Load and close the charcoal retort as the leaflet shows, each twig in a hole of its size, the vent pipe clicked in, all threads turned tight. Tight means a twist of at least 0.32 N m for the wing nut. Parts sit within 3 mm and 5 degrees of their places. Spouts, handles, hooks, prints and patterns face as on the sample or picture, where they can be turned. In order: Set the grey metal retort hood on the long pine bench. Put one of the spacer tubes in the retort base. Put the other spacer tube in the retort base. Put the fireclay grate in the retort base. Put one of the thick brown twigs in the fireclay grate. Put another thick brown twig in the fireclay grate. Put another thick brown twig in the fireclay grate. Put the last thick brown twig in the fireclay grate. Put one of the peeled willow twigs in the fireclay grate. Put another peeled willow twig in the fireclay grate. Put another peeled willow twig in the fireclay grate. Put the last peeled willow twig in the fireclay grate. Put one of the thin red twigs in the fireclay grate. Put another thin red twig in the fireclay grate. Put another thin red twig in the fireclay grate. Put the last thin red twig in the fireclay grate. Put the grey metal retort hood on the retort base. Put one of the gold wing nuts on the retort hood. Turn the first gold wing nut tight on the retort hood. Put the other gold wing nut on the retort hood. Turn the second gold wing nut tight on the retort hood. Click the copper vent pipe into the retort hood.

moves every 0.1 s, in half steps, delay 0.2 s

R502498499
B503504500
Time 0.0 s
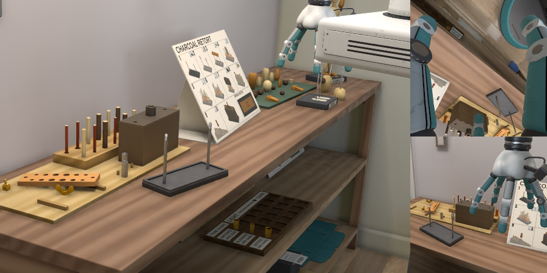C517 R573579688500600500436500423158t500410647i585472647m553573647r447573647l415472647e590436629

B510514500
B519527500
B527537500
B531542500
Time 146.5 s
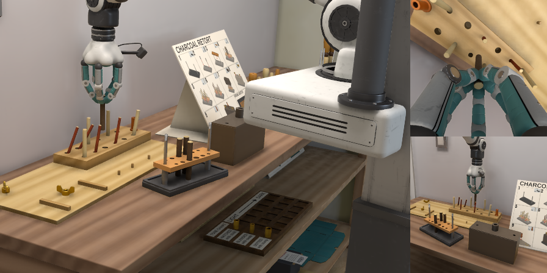C517 R440606675500600501434501425007t500489646i510496646m507509646r493509647l489497646e511497621

R559474419500502500500t502520487
R564476424499504498500t502520487m481479479
R570474428t502520487i470510475
R578474435497502499500t502520487
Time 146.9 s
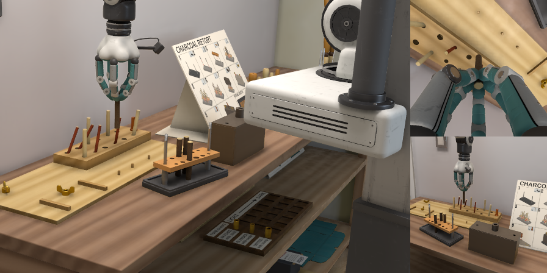C517 R452600657500600501432501426007t500489646i510496646m507509646r493509647l489497646e519479611

R584474443498504501500t502520487
R588474452t502520487
R591476460499502498500t502520487
R595478467499502498500t502520487
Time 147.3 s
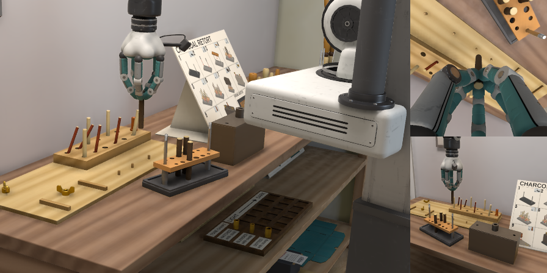C517 R468595644500600501431500428007t500489646i510497646m507509646r493509647l489497646e530466602

R597484470499502498500t502520487
R596496473499502498500t502520487
R584512476499502498500t502520487
R560530483500502500500t502520487
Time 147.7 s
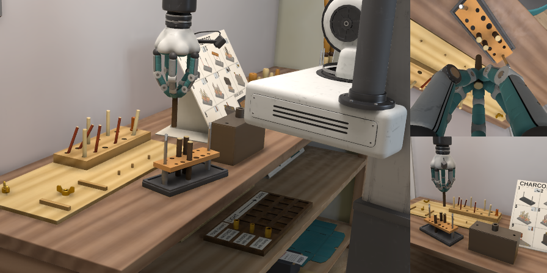C517 R489591636500600501430501429007t500489646i510497646m507509646r493509647l489497646e545456594

R540538490t502520487
R520532495t502520487
R506520499t502520487
R503510501t502520487
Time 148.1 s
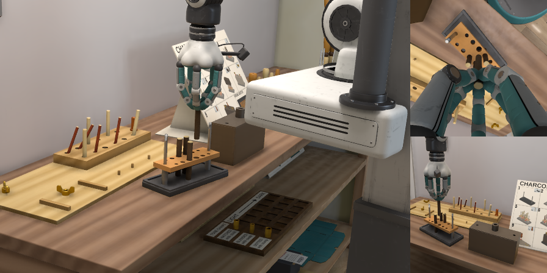C517 R500598633500600501429501430007t500489646i510497646m507509646r493509647l489497646e549454593

Rt502520486
Rt502520487
Rt502520487
R502500499t502520487
R502510499t502520487l529507477
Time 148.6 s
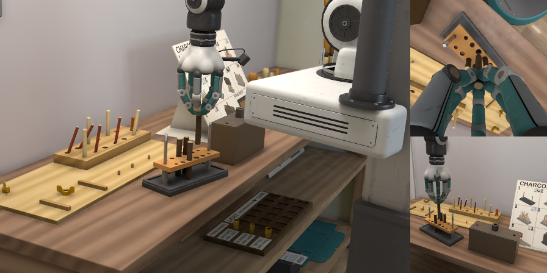C517 R500600633500600501429501430007t500489646i510497646m507509646r493509647l489497646e548455594

R502522499t502520487
R503530501t502520487
R503532501t502520487l529508477
R503526501t502520487
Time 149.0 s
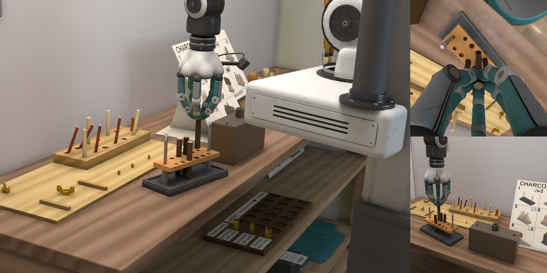C517 R500603633500600501429501430007t500489646i510497646m506509646r493509647l489497646e546456596

R503522501t502520487
R504526498t501520487
R502534499t501520487
R502544499t501520487i470511475
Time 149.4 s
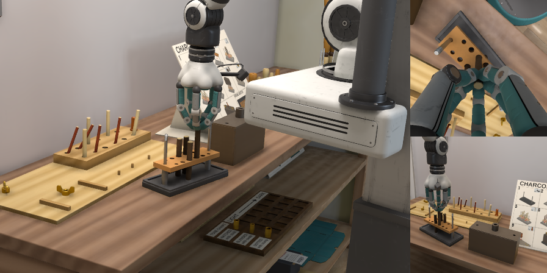C517 R500609633500600501429501430007t500489646i510497646m506509646r493509647l489497646e542459599

R503544501t501520487
R504532500t501520487
R504516500t501520487i470510475
R502506499t501520487
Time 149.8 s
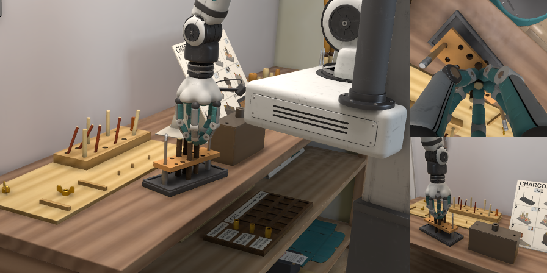C517 R500618633501600500429501430007t500489646i510497646m506509646r493509647l489497646e535464604

R502500499t501520487
Rt501520487
Rt501520487
Rt501512493i481507487m488486489r512483487l519505488
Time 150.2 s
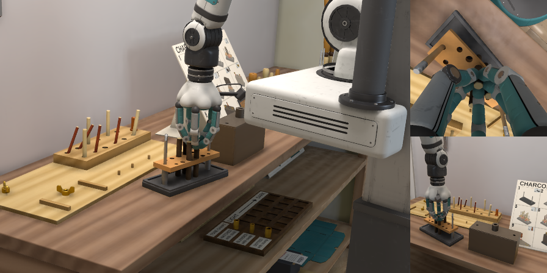C517 R500620633500600501429501430007t500489646i510497646m506509646r493509647l489497646e534465605

Rt500502499i496501498m498497498r502497498l504501498
Rt500499500i501500500m500501500r500501500l499500500
hold
Rt500500499i500500499m500500499r500500499l500500499
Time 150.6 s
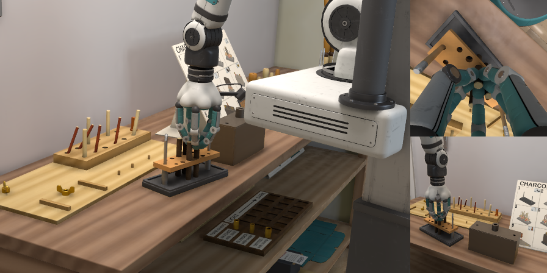C517 R500620633500600501429501430009t500487647i511496647m507510647r493510647l488496647e534465605

Rt500499499i500500499m500500499r500500499l500500499
Rt500497499i503499499m502503499r498502499l497499499
Rt500496499r498503499
Rt500498500l497499500
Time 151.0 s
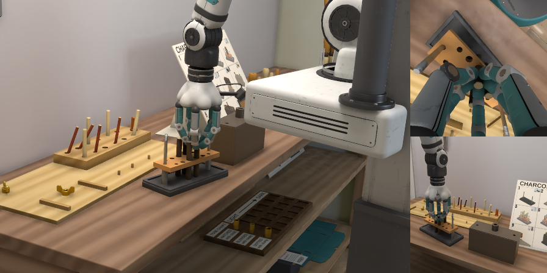C517 R500620633500600501429501430012t500486646i513496647m508511646r492511647l487496647e534465605

Rr499502500
R503494501
R503484501
R500470500
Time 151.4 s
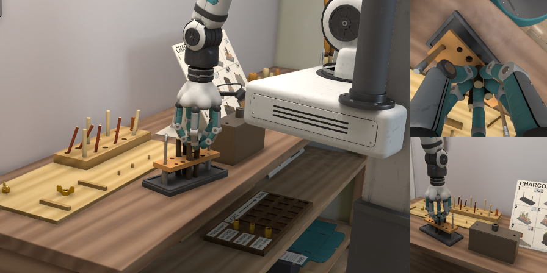C517 R500620633500600501429501430018t500483646i515495646m510514646r490514646l484495646e534465605

R494454501499502503500
R476448505498504501500t500497501i503499501m501502501r499502501l498499501
R445452510500504500500
R416464515500506500500r499502500l498499500
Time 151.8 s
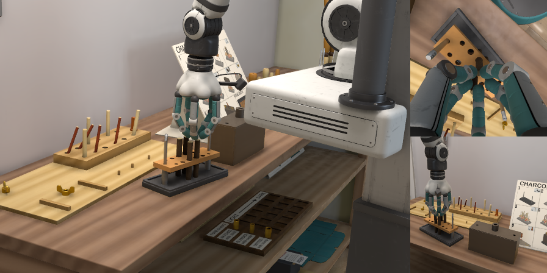C517 R499612633499600500428500430018t500483646i516495646m510514646r490514646l484495646e538462602

R402476517500508500500m501501500
R397482520500510500500
R397484520498510501500
R396484518498510501500
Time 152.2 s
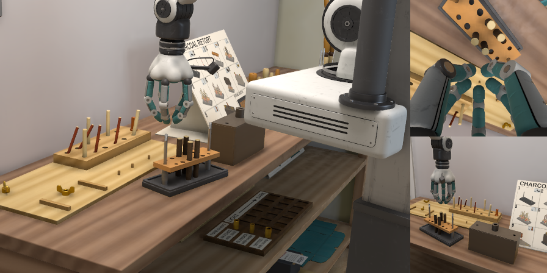C517 R480606636500600501425501434023t500480647i518494647m511516647r489516646l482494646e534463600

R396484518501510502500
R396484518501510502500
R397486520500510500500
R401492520500508500500
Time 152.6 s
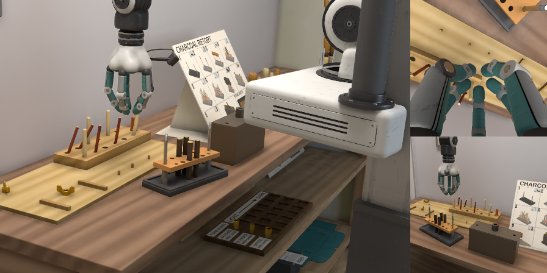C517 R454602641501600500419501441023t500480647i518494647m511516647r489516646l482494646e521473603

R413504516499506503500
R435514513499506503500
R466520507
R487518501
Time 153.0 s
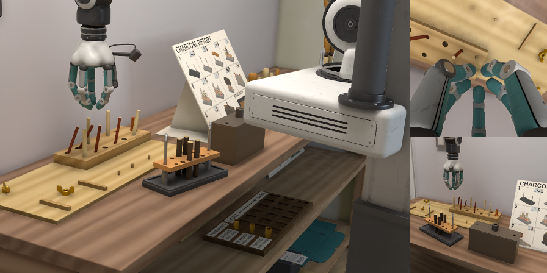C517 R436602644501600499416500445023t500480647i518494647m511516647r489516646l482494646e512482605

hold
R502500499501500502500
hold
hold
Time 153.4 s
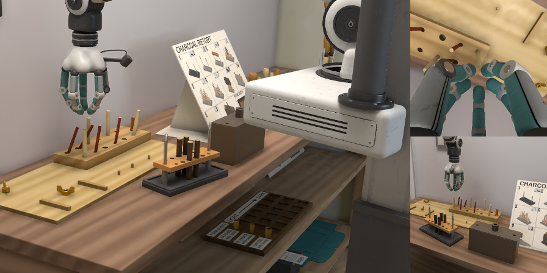C517 R432606645500600500416500446023t500480647i518494647m511516647r489516646l482494646e509487606

R503506501
R504514503
R505530502
R504542500
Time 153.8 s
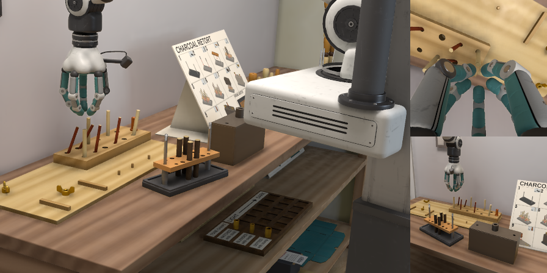C517 R432607645500600500416500446023t500480647i518494647m511516647r489516646l482494646e509487606

R502544499
R503540501
R503528501
R503518501
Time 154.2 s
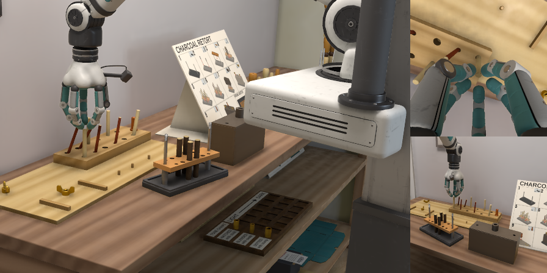C517 R433617645500600500416500446023t500480647i518494647m511516647r489516646l482494646e506493608

hold
hold
Rt500502500i498501500m499499500r501499500l501500500
Rt500506500i495502500m497496500r503496500l504501500
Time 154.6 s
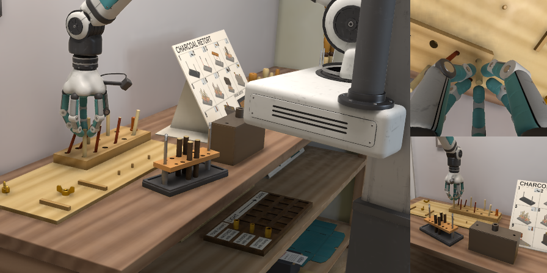C517 R432619645500600500416500446023t500480647i518494647m511516647r489516646l482494646e505494608

hold
Rt500506500i494502500m497496500r503496500l505502500
Rt500506500i494502500m497496500r503496500l505502500
Rt500506500i494502500m497496500r503496500l505502500
Rt500506500i494502500m497495500r503495500l505502500
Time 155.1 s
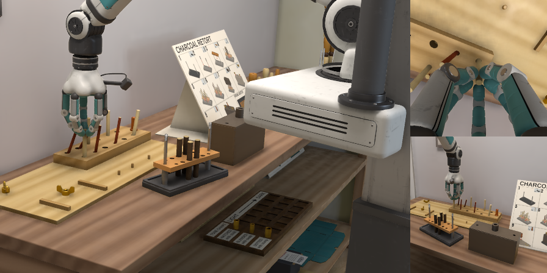C517 R433619645500600500416500446013t500486647i514496647m509512647r491512647l485495647e505494608

Rt500501499i494501501m499498499r500499499l506501499
Rt500502498i496501498m498497498r502497498l503501499
Rt500508496i490503493m495493495r505493495l507502495
Rt500512494i484505488m491488492r509488492l513504492
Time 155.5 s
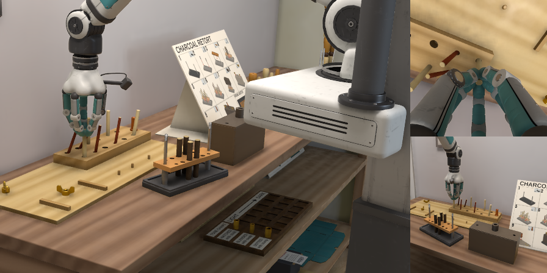C517 R433619645500600500416500446008t500490648i511497650m507510648r493510648l489497648e505494608

Rt500514492i480505486m489485489r511485489l516505489
hold
Ri482504488
Rm490486490r511486490
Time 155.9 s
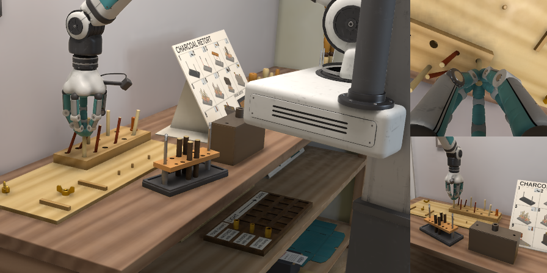C517 R433619645500600500416500446006t500491647i509498648m506509647r493510647l490497647e505494608

hold
hold
R502488499
R504478498
R504464500l515506491
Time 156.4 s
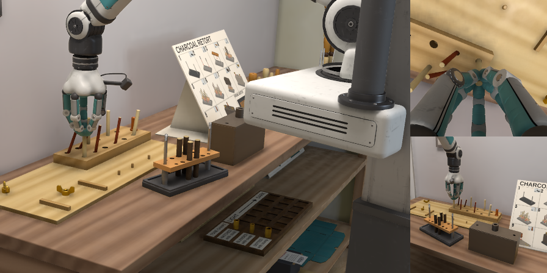C517 R433619645500600500416500446005t500491647i509498648m506509647r493510647l490497646e505494608

R504454500
R518448496500504500500
R537446489500508500500
R565450483500510500500
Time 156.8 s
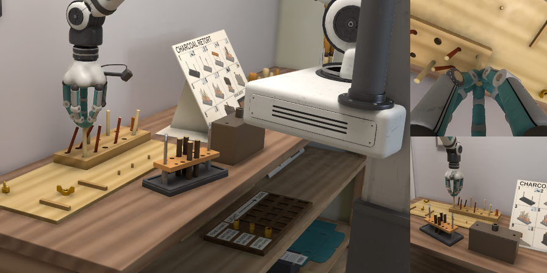C517 R433613645500600500416500446005t500491647i510498648m506509647r493510647l490497647e507490607

R587458477500514500500
R596466475500518500500
R598472474499520498500
R598474474499520498500
